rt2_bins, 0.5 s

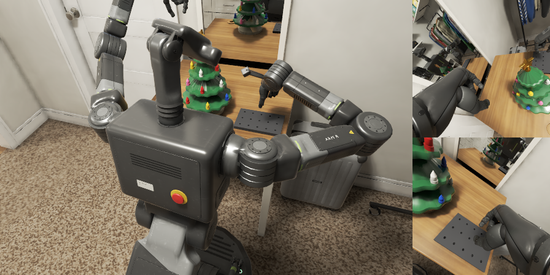R 481 -128 913, -3 17 -98, 98 18 0, 13, tips 15 27 124, 15 67 125, 6 43 74, -10 40 66, -21 39 60. L 581 246 1185, 4 -7 -100, -73 68 -8, 18, tips 15 -23 125, 15 -70 126, 7 -43 74, -10 -40 66, -22 -39 59. Base. Camera -391 -315 1596, 64 32 -70, 39 -92 -7

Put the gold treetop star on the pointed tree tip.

1 128 128 128 128 128 128 220 128 128 128 128 128 128 128 128 128 128 128 128 128 128 128 128 128 128 128 128 128 207 128 128 128 128 128 128 128 128 128 128 128 128 128 128 128 128 128 128
